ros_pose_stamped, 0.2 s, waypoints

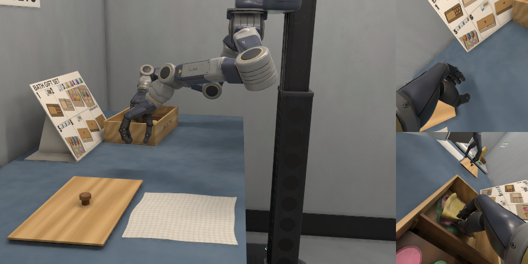R 490 -120 62, 0 17 -99, 1 99 17, 0, tips 14 38 125, 21 51 126, 4 53 126, -12 47 122, -28 49 110. L 416 313 109, 0 0 -100, -100 -1 0, 35, tips 15 -22 125, 21 -72 125, 4 -72 125, -13 -73 122, -27 -75 109. Base. Camera 121 1579 475, 8 -96 -26, -100 -8 2
right_pose: {position: {x: 0.4895, y: -0.1203, z: 0.0620}, orientation: {x: 0.003, y: 0.996, z: 0.086, w: 0.001}}
right_gripper: {position: 0.0000}
right_thumb: {thumb_x: 0.0142, thumb_y: 0.0380, thumb_z: 0.1247}
right_index: {index_x: 0.0213, index_y: 0.0515, index_z: 0.1260}
right_middle: {middle_x: 0.0042, middle_y: 0.0528, middle_z: 0.1258}
right_ring: {ring_x: -0.0123, ring_y: 0.0472, ring_z: 0.1216}
right_little: {little_x: -0.0279, little_y: 0.0491, little_z: 0.1096}
left_pose: {position: {x: 0.4161, y: 0.3127, z: 0.1085}, orientation: {x: -0.711, y: 0.703, z: -0.001, w: 0.001}}
left_gripper: {position: 0.0354}
left_thumb: {thumb_x: 0.0146, thumb_y: -0.0217, thumb_z: 0.1246}
left_index: {index_x: 0.0211, index_y: -0.0721, index_z: 0.1254}
left_middle: {middle_x: 0.0036, middle_y: -0.0722, middle_z: 0.1253}
left_ring: {ring_x: -0.0127, ring_y: -0.0733, ring_z: 0.1216}
left_little: {little_x: -0.0272, little_y: -0.0745, little_z: 0.1092}
base: {forward: 0.0000, left: 0.0000, turn_left: 0.000}

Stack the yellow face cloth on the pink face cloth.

right_pose: {position: {x: 0.4895, y: -0.1193, z: 0.0592}, orientation: {x: 0.003, y: 0.998, z: 0.069, w: -0.001}}
right_thumb: {thumb_x: 0.0195, thumb_y: 0.0754, thumb_z: 0.1049}
right_index: {index_x: 0.0188, index_y: 0.0296, index_z: 0.1153}
right_middle: {middle_x: 0.0048, middle_y: 0.0417, middle_z: 0.1200}
right_ring: {ring_x: -0.0123, ring_y: 0.0470, ring_z: 0.1215}
right_little: {little_x: -0.0278, little_y: 0.0490, little_z: 0.1096}
left_pose: {position: {x: 0.4162, y: 0.3128, z: 0.1085}, orientation: {x: -0.711, y: 0.703, z: -0.001, w: 0.001}}
left_thumb: {thumb_x: 0.0147, thumb_y: -0.0214, thumb_z: 0.1246}
left_index: {index_x: 0.0210, index_y: -0.0719, index_z: 0.1253}
left_middle: {middle_x: 0.0036, middle_y: -0.0722, middle_z: 0.1252}
left_ring: {ring_x: -0.0127, ring_y: -0.0734, ring_z: 0.1215}
left_little: {little_x: -0.0273, little_y: -0.0747, little_z: 0.1092}
base: {forward: -0.0001, left: -0.0001, turn_left: 0.000}
